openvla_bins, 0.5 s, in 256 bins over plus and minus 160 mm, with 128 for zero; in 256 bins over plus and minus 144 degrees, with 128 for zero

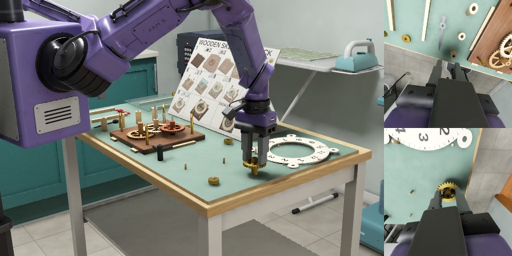R 158 74 1246, 2 95 30, 75 18 -64, 36. L -306 -111 1615, 3 95 30, 69 20 -70, 30. Base. Camera 501, -2 -95 -30

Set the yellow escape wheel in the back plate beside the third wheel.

128 125 127 128 128 128 0 128 128 128 128 128 128 81 128 128 128
